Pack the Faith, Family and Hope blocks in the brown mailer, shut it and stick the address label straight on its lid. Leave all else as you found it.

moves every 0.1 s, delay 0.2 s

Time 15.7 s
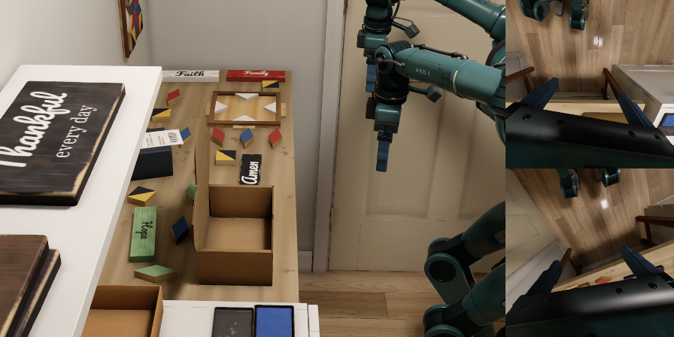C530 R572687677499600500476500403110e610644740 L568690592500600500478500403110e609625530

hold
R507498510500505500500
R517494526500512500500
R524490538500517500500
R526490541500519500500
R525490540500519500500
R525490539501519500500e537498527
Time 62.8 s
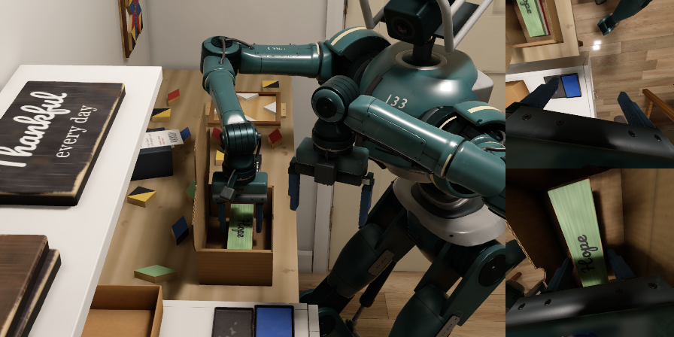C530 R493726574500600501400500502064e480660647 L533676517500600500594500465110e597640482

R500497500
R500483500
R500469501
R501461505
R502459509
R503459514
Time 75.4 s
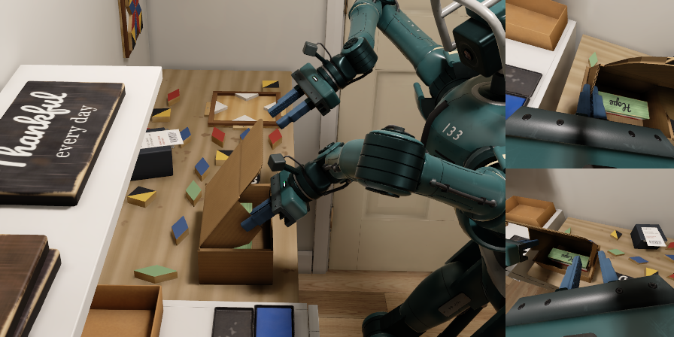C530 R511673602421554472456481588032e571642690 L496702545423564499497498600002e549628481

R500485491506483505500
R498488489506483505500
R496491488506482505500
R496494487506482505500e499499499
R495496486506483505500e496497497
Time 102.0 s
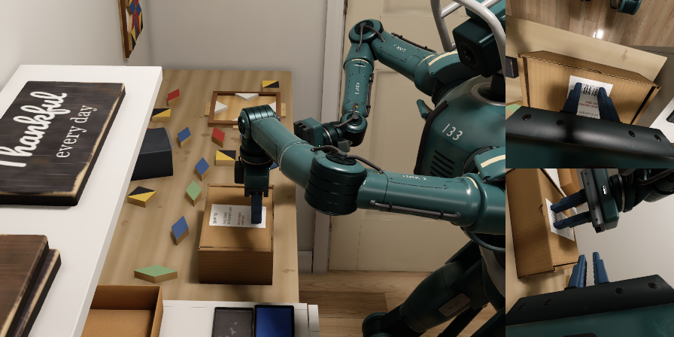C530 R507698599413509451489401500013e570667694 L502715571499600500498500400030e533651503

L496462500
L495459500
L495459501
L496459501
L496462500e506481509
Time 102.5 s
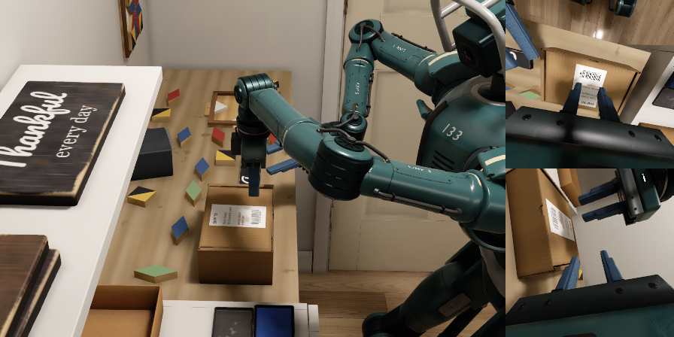C530 R507698599413509451489401500040e570667694 L500697571500600501499501400030e535644504

L497476500
L499492500
hold
hold
hold
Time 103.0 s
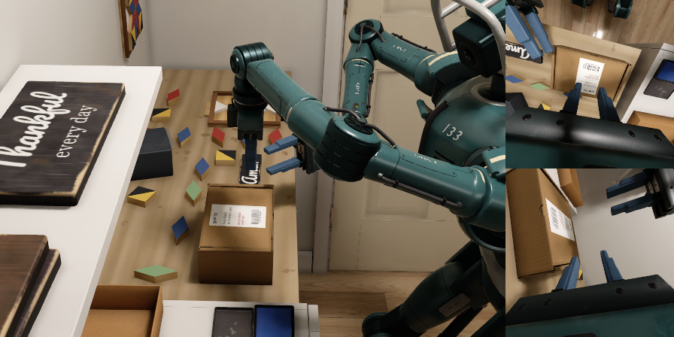C530 R507698599413509451489401500040e570667694 L499684572500600500498500400030e537638507

hold
hold
hold
hold
hold
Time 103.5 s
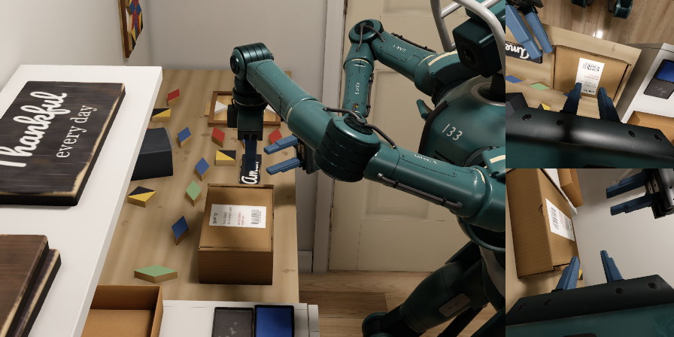C530 R507698599413509451489401500040e570667694 L499684571500600500499500400030e537638507

hold
hold
hold
hold
hold
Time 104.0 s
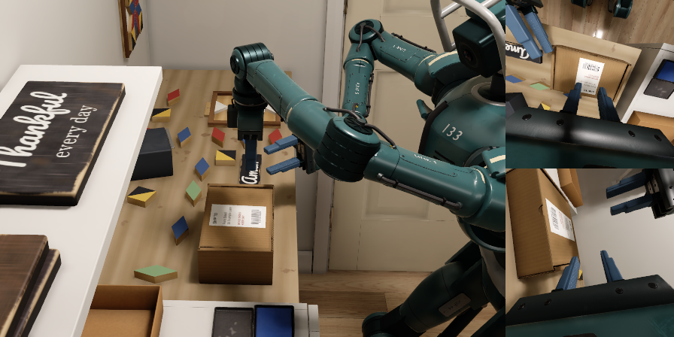C530 R507698599413509451489401500040e570667694 L499684571500600500499500400030e537638507

done
